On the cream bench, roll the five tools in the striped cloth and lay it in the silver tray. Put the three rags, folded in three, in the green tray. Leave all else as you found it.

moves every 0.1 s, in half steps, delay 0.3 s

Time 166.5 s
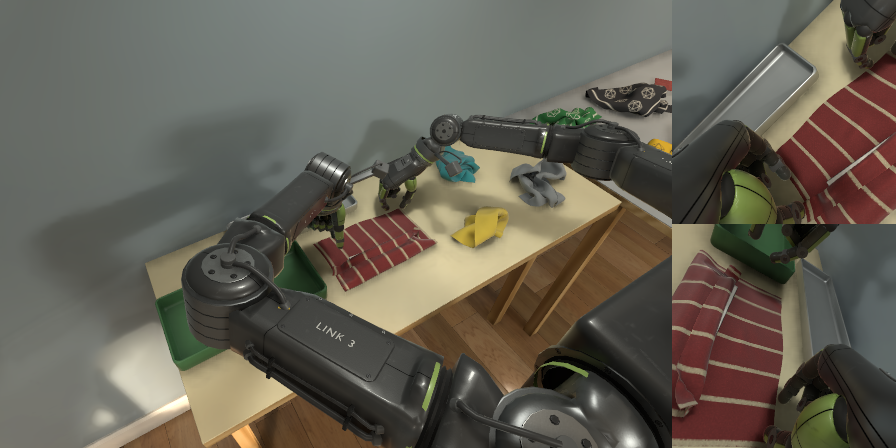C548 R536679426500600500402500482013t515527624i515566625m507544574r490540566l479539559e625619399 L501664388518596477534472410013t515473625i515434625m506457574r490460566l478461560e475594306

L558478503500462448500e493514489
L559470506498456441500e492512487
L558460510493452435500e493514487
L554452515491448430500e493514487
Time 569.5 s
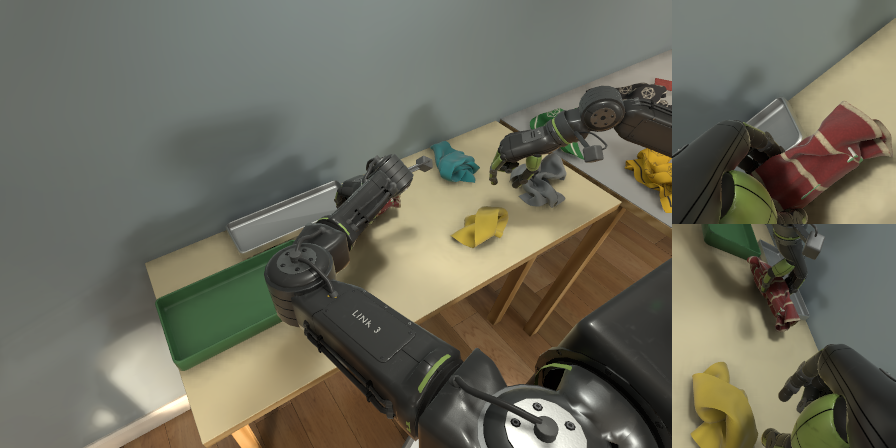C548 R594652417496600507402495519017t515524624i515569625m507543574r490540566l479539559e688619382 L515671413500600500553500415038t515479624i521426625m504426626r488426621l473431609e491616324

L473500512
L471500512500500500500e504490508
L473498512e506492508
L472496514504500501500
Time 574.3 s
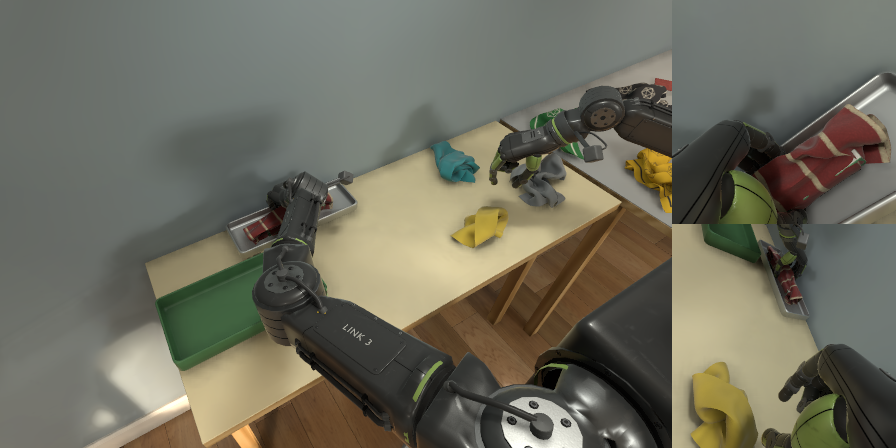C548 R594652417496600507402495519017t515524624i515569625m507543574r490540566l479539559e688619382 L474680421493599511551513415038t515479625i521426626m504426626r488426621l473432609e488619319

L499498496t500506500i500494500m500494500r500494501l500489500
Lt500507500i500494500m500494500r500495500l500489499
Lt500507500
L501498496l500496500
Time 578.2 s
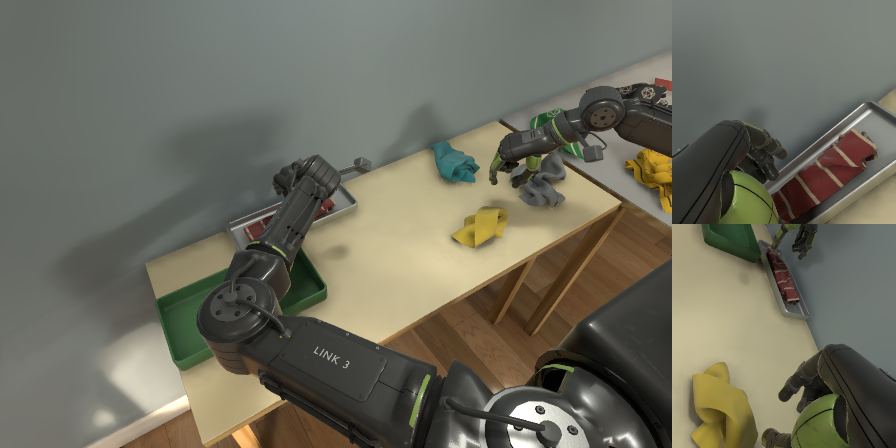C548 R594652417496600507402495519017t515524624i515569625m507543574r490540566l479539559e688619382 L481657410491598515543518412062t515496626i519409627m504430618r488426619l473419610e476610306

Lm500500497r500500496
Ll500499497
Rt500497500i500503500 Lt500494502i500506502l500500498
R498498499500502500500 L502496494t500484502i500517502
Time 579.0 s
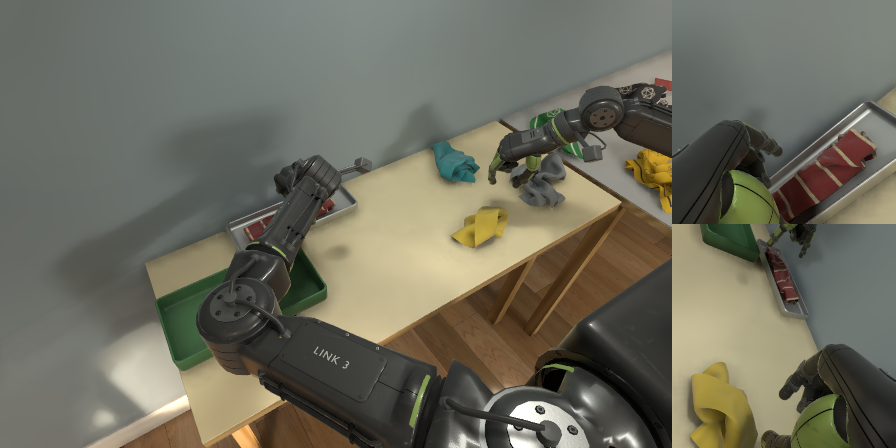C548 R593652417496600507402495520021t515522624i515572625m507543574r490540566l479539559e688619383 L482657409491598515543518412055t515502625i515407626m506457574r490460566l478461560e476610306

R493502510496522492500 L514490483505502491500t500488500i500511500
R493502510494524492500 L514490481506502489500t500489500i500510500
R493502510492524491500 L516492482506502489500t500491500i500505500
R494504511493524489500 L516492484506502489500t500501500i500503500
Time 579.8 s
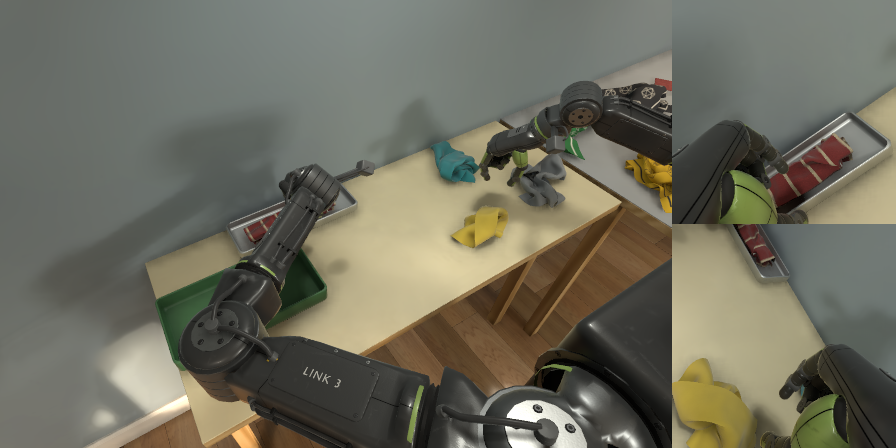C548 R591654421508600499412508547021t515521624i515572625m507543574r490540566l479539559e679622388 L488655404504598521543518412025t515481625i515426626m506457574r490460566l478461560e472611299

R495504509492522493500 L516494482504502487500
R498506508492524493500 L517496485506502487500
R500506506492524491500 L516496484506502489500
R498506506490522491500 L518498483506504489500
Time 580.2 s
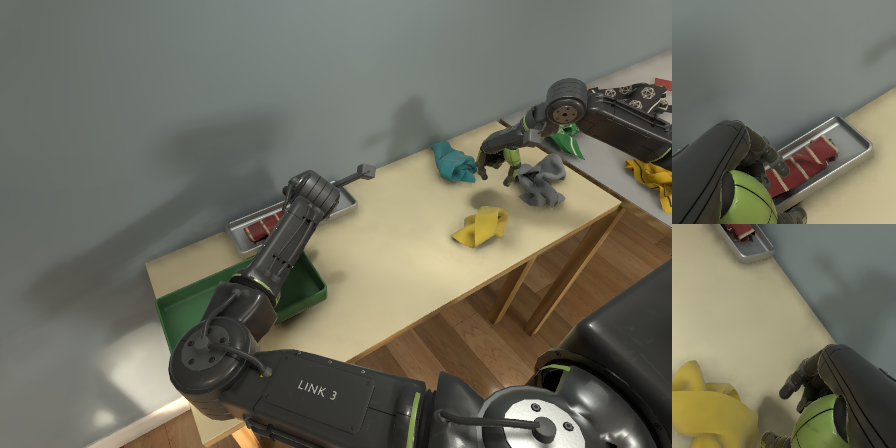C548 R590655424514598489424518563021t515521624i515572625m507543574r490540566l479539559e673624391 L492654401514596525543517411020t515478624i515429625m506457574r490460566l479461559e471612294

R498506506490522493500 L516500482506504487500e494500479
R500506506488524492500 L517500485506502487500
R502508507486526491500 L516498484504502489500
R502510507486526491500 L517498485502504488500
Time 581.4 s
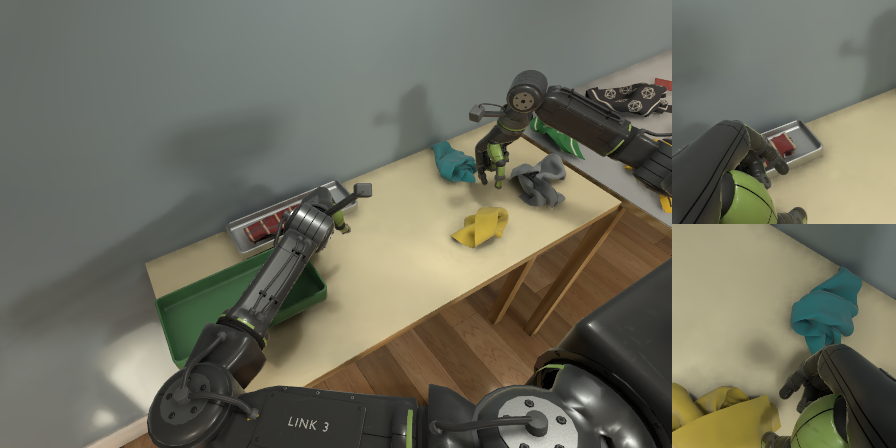C548 R591662428513586450475551582021t515521624i515572625m507543574r490540566l479539559e657626396 L504654392541585532541514410022t515479624i515428625m506457574r490460566l479461559e468615282

R503518503493514496500 L521502481505504483500
R502522501496508499500 L522502482507504483500
R503526499498504499500 L522502482508502482500
R503530499 L522506482508502482500
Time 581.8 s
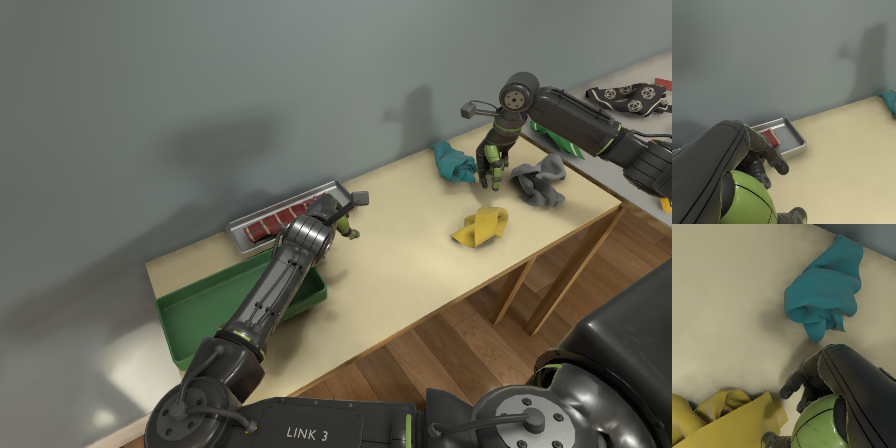C548 R591666429508580440490560579021t515521624i515572625m507543574r490540566l479539559e653627396 L508655389551579533540511409022t515479624i515428625m506457574r490460566l479461559e468617278

R501532496 L522506482509500484500
R499526497 L517504485508500488500
R501520498 L512502489507500490500
R501512498 L508502494
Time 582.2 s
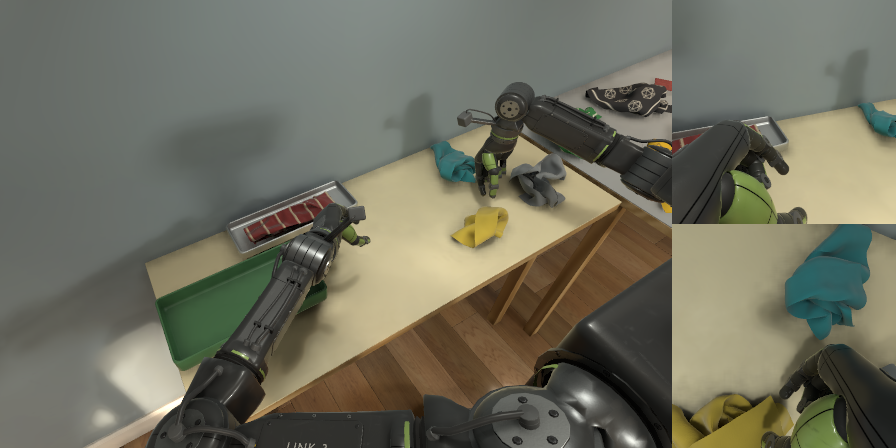C548 R592672429507579439492561579021t515521624i515572625m507543574r490540566l479539559e653629395 L513655385562570536540512409022t515479624i515428625m506457574r490460566l479461559e468619274

hold
hold
hold
hold
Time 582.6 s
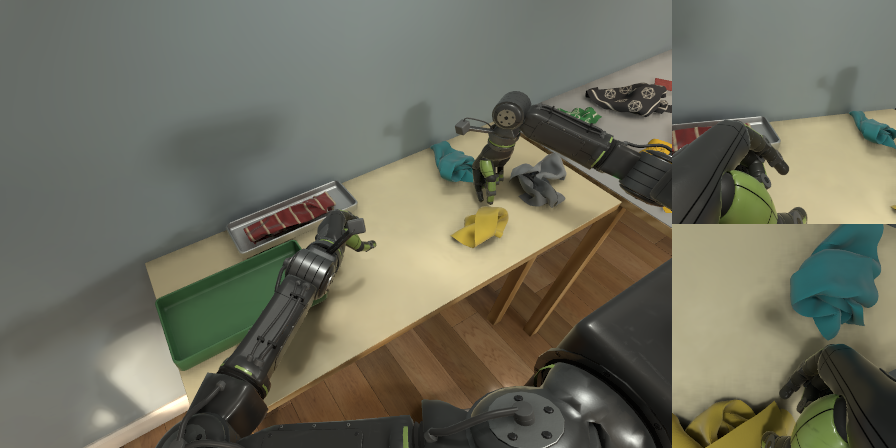C548 R591676429507579439492561579021t515521624i515572625m507543574r490540566l479539559e653631395 L515656383566565539541513410022t515479624i515428625m506457574r490460566l479461559e469622271

hold
L503498499
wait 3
R501500498
R499504497
R497506497497500501500
R497508495
R497508495
R500508494
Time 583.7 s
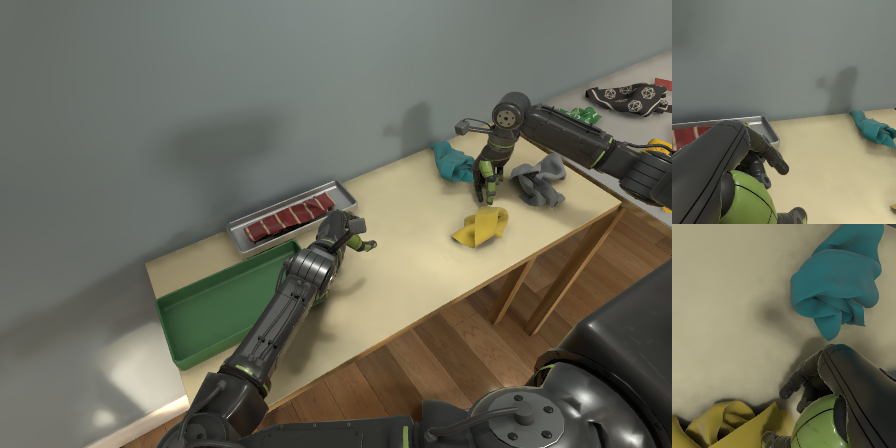C548 R591677429506579439492561579021t515521624i515572625m507543574r490540566l479539559e652631395 L516656384566565539541513410022t515479624i515428625m506457574r490460566l479461559e469622271

R501506490
R502502488
R504498489
R504498489
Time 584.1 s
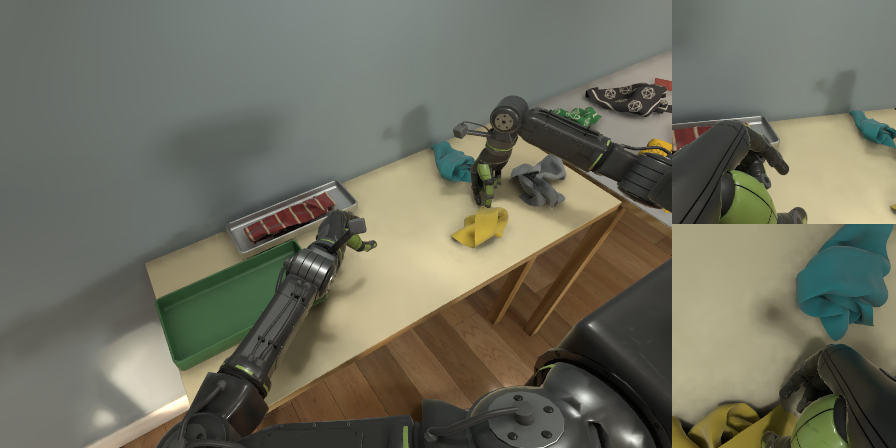C548 R590679429506578438492562578021t515521624i515572625m507543574r490540566l479539559e652632394 L516656384566565539541513410022t515479624i515428625m506457574r490460566l479461559e469622271

R504498487
R504498487
R504498489
R504498489
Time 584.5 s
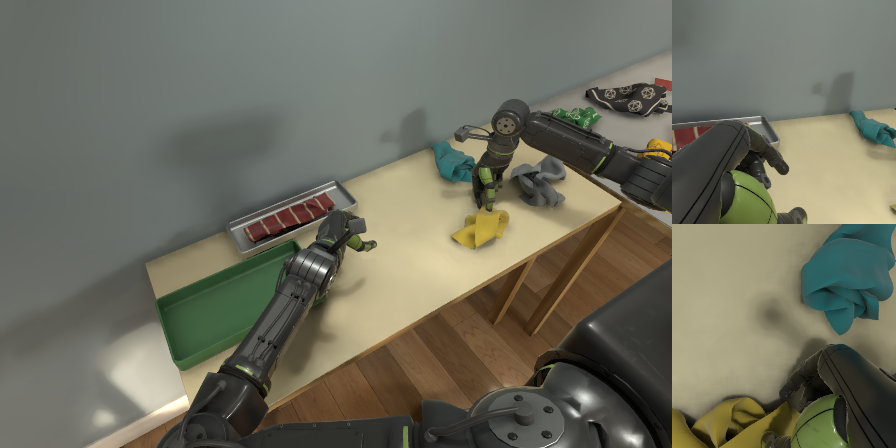C548 R591680426506578438492562578021t515521624i515572625m507543574r490540566l479539559e654633393 L516656384566565539541513410022t515479624i515428625m506457574r490460566l479461559e469622271

R504498489
R504496487
R504496489
R503498490
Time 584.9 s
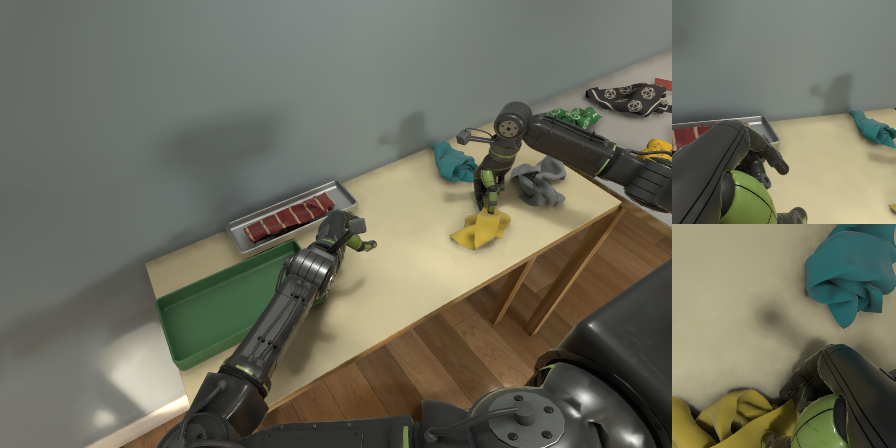C548 R592680424506578438492562578021t515521624i515572625m507543574r490540566l479539559e655633393 L516656384566565539541513410022t515479624i515428625m506457574r490460566l479461559e469622271

hold
hold
hold
R504496499
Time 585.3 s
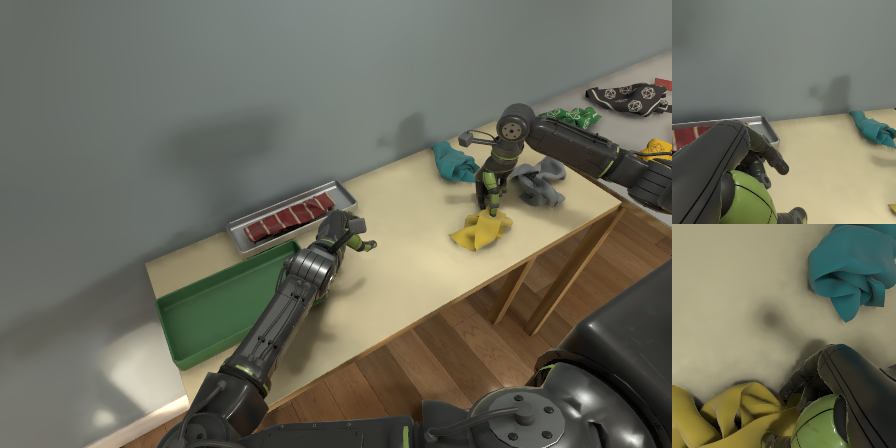C548 R592679422506578438492562578021t515521624i515572625m507543574r490540566l479539559e657634392 L516656384566565539541513410022t515479624i515428625m506457574r490460566l479461559e469622271

R506494500501500498500
R508494502
R508492502502500501500
R506492502
R505492497
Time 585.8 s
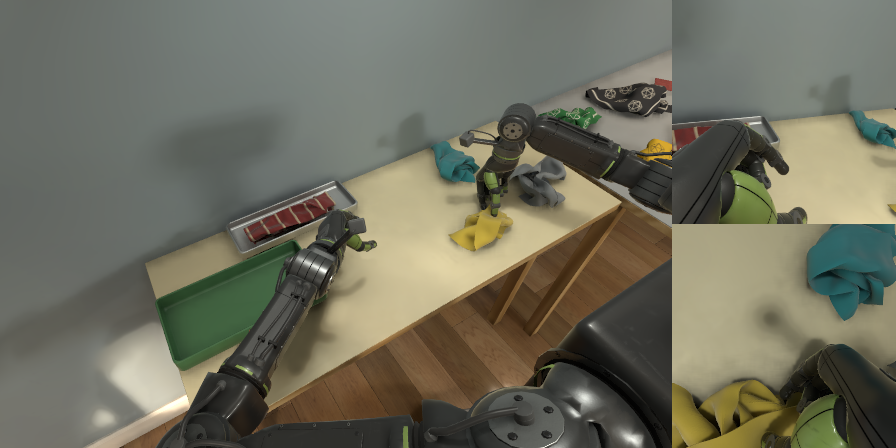C548 R593679422506578438492562578021t515521624i515572625m507543574r490540566l479539559e657633392 L516656384566565539541513410022t515479624i515428625m506457574r490460566l479461559e469622271

R506490495
R507490492
R507492492
R504494493
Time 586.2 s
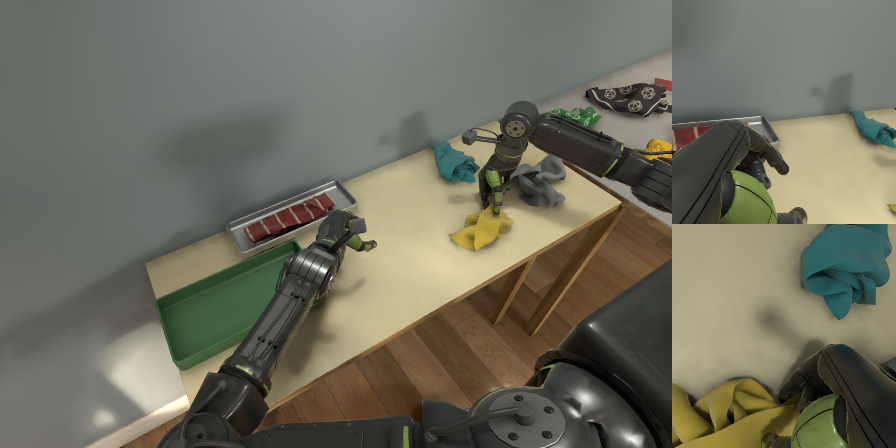C548 R594678422506579439492561578021t515521624i515572625m507543574r490540566l479539559e658633392 L516656384566565539541513410022t515479624i515428625m506457574r490460566l479461559e469622271

hold
R501498498
hold
hold
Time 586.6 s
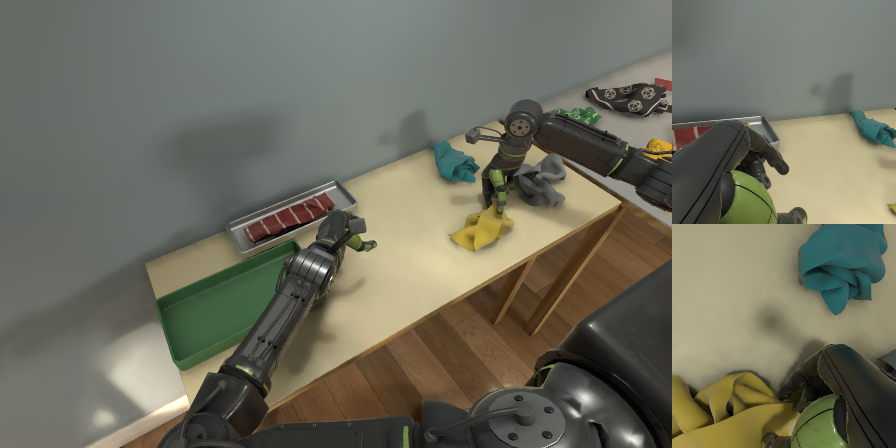C548 R595677421506579439492561579021t515521624i515572625m507543574r490540566l479539559e660633392 L516656384566565539541513410022t515479624i515428625m506457574r490460566l479461559e469622271

Rt500502500
Rt500506499i500496499m500500499r500500499
Rt500503500i500497500m500501500r499500500
Rt500504500i500497500r500500499
R503498499t500499501i500500501m500500501r500500501
Rt500504499i500497499m499500500r501500500
Rt500501500i500497500
Rt500505499i500496499r500500499
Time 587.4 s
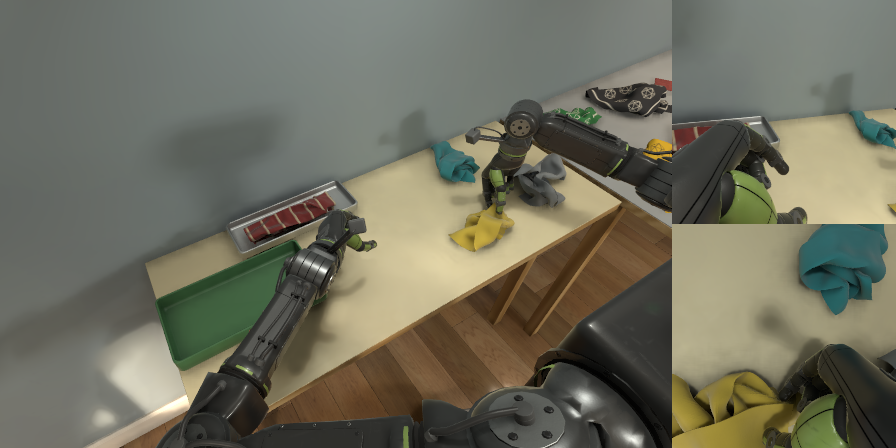C548 R595677421506579439492562578016t515525624i515569625m507544574r490540566l479539559e660633392 L516656384566565539541513410022t515479624i515428625m506457574r490460566l479461559e469622271

Rt500500501i500499500r499500500
R500498500t500503500i500498500
Ri500498500m500500501
Rt500502500i500497501
R503498499t500502500i500499500
Rt500507498i500494498m500500498r500500498l500501499
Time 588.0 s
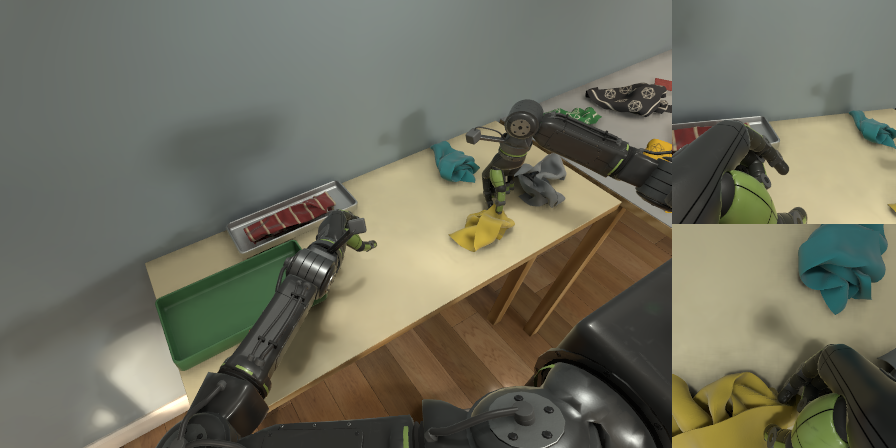C548 R595677421506579439492562578011t515529624i515567625m506544574r490540566l479539559e660633392 L516656384566565539541513410022t515479624i515428625m506457574r490460566l479461559e469622271

Rt500502499i500497499m501500500r501500500l500501500
Rt500505499i500494499m500500498r500500499l500500499
R500498500t500499501i500500501m500500501r500500501l500500501
Rt500497501i500503501
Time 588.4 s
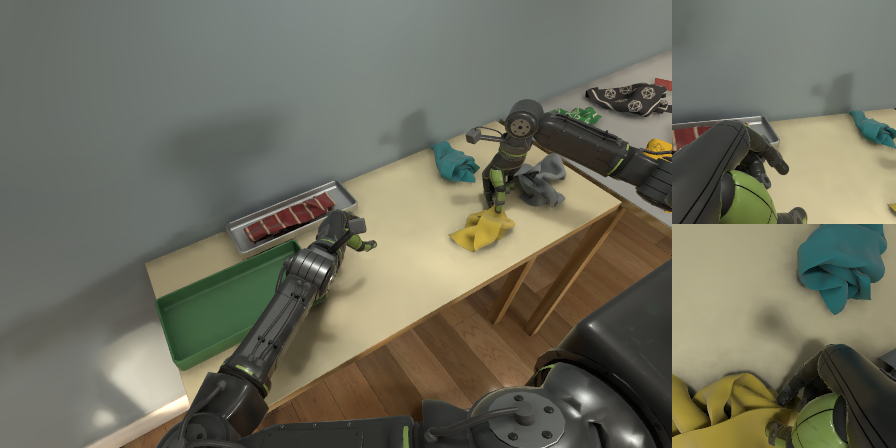C548 R595677421506579439492562578004t515534623i516562624m506543573r490540565l479539559e660633392 L516656384566565539541513410022t515479624i515428625m506457574r490460566l479461559e469622271

Rt500502500i500498500m500500501l501500500
Rt501508498i501492498m500500497r500500497l501500497
Rt501511497i501490497
Rt499497501i499503501m500500501r500500501l500500501
Rt500499501i500502501m500500502r500500502l500500502
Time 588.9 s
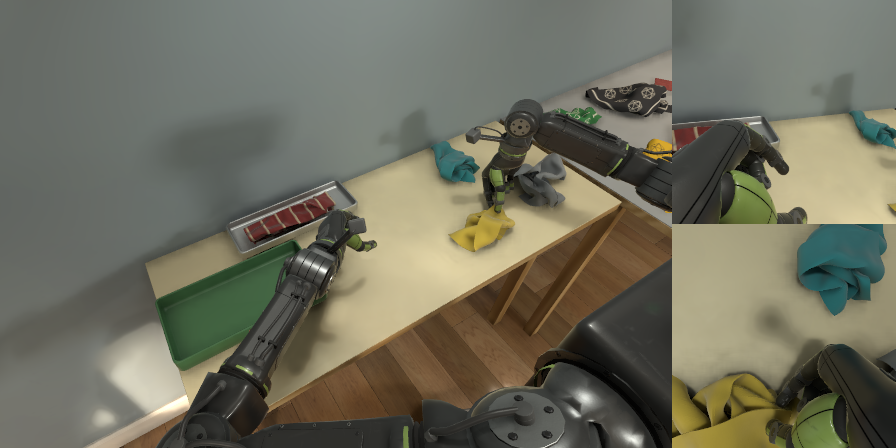C548 R595677421506579439492562578004t515533624i516562625m506543574r490540566l478539560e660632392 L516656384566565539541513410022t515479624i515428625m506457574r490460566l479461559e469622271

Rt500503499i501497499m500500499r500501499l500500499
Rt500508498i501492498m500500497r500500497
Rt501508498i501492498m500500497r500500497
R503498499t500507498m500500497r500500497l501501498
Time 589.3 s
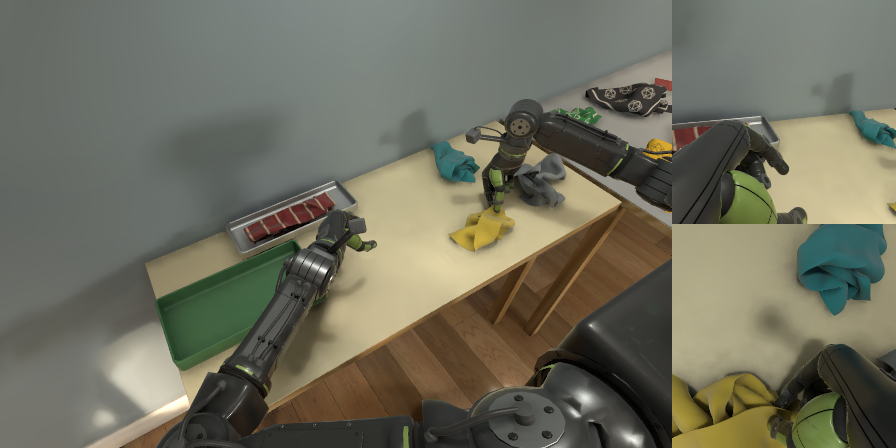C548 R595677421506579439492561578000t515538623i516558624m506543573r490540565l479539558e660632392 L516656384566565539541513410022t515479624i515428625m506457574r490460566l479461559e469622271

Rt500508497i501493497m500500497l501501498
Rm500500497r500500497l501501498
R500498500m500500497r500501497l500500498
Rm500500497l500500498
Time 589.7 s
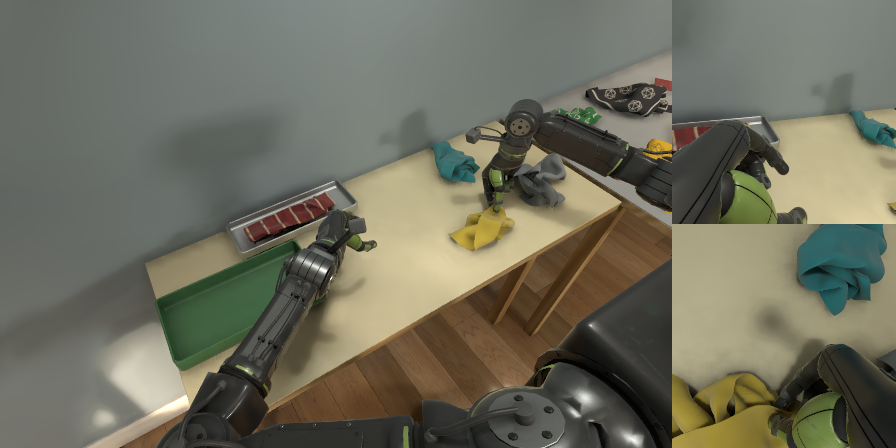C548 R595677421506579439492562578000t516539623i516555624m506543570r490540562l479539556e660632392 L516656384566565539541513410022t515479624i515428625m506457574r490460566l479461559e469622271

Rm500500497r500501497l500500498
Rl500501498
Rm500501498r500501498
hold
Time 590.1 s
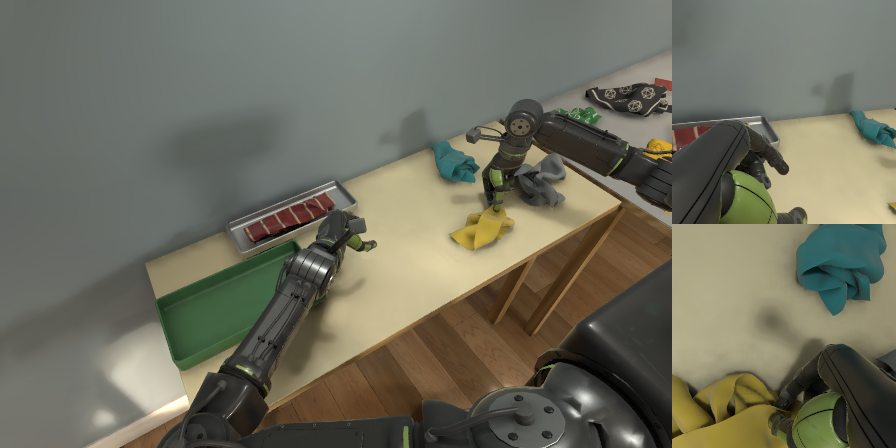C548 R596677422506579439492562578000t516540623i516555624m506544566r490541558l479540553e660632392 L516656384566565539541513410022t515479624i515428625m506457574r490460566l479461559e469622271

Rm500501499r499502499l500501499
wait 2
R501492498503498499500
R499486496504496499500
R497478495506496500500e505486506
R495472494508494500500
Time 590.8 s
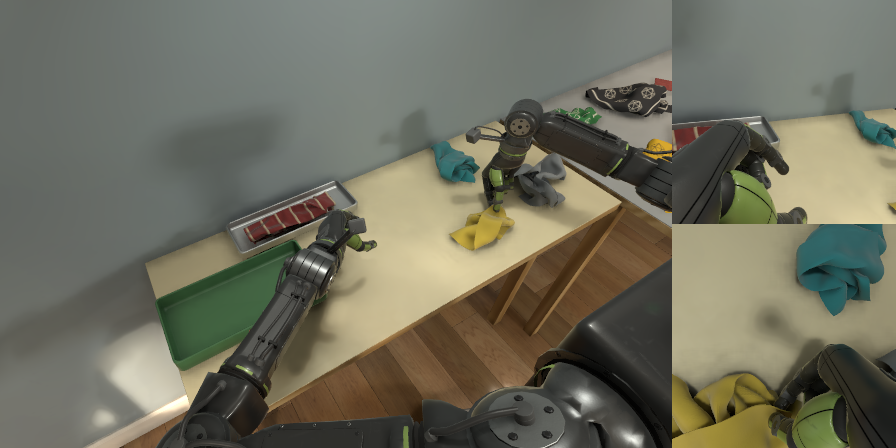C548 R595677422506579439492562578000t516540623i516555624m507545563r490543556l478542551e660632392 L516656384566565539541513410022t515479624i515428625m506457574r490460566l479461559e469622271

R493468496510492501500
R494468494512490502500
R492468493514490502500
R490466493513490504500
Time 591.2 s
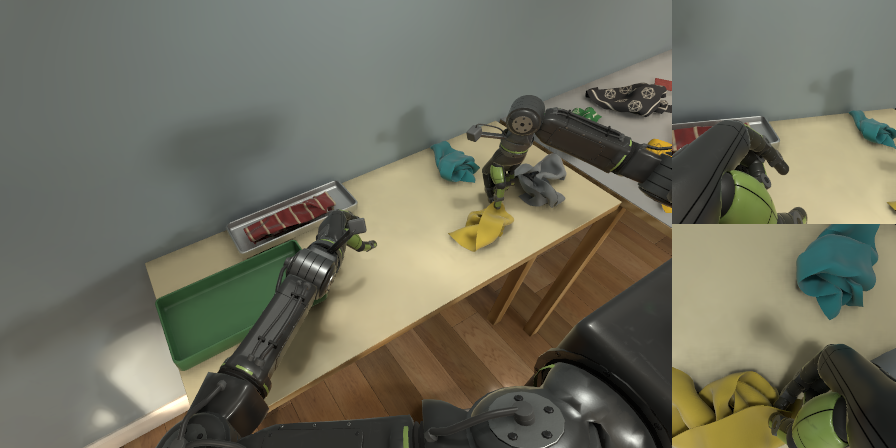C548 R595673421508582443489558581000t516540623i516555624m507545563r490543556l478542551e661630393 L516656384566565539541513410022t515479624i515428625m506457574r490460566l479461559e469622271

R490468493513490504500i501492498
R490472493512490502500
R490474491512490502500
R488476490513490504500
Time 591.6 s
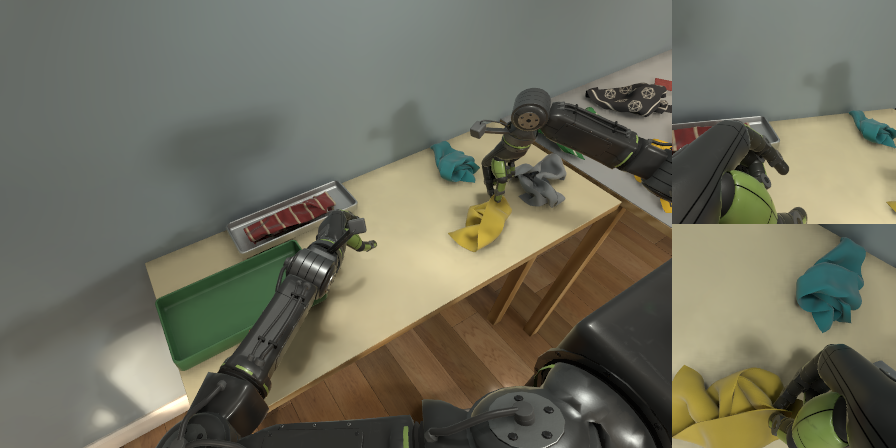C548 R593666420511587452482549585000t516540623i516555624m507545563r490543556l478542551e662628393 L516656384566565539541513410022t515479624i515428625m506457574r490460566l479461559e469622271

R490480493511492504500
R492484493510494503500
R493490496508496502500
R497492497504496501500
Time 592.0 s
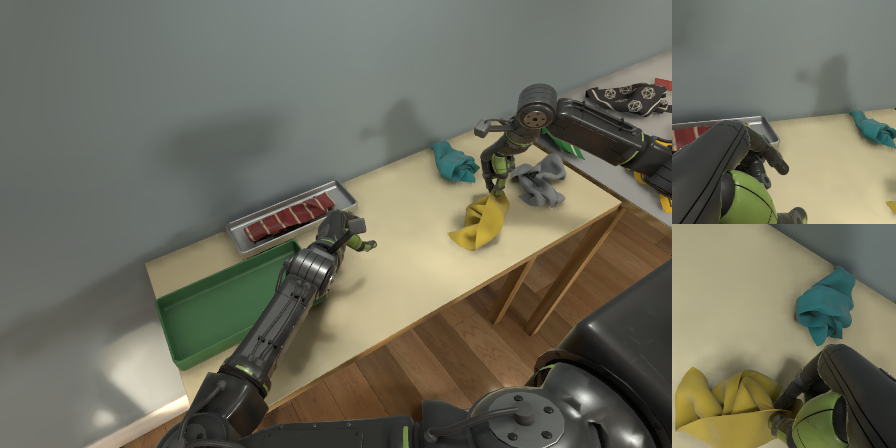C548 R590661419512592462474540588000t515539623i516555624m507545563r490543556l478542551e662627394 L515656384566565539541513410022t515479624i515428625m506457574r490460566l479461559e469622271

R499494497501498503500
hold
R501500498500500500500
hold
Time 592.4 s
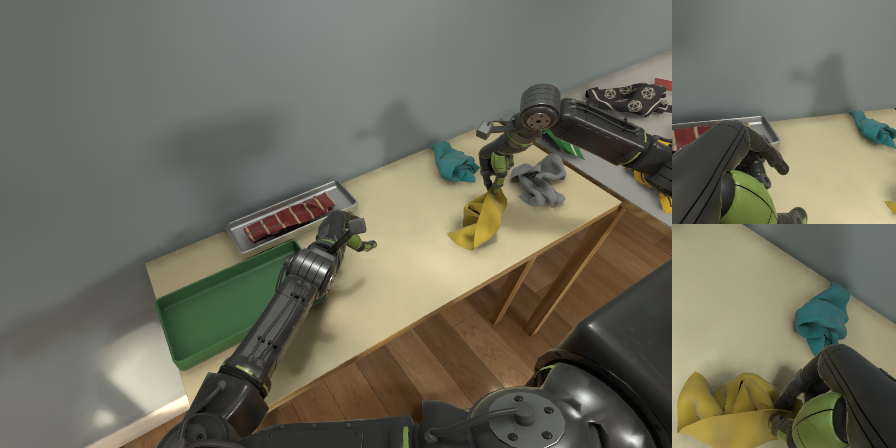C548 R589659419512594467470535589000t515539623i516555624m507545563r490543556l478542551e662626394 L515656384566565539541513410022t515479624i515428625m506457574r490460566l479461559e469622271

R501498498
hold
hold
R499490496504498501500
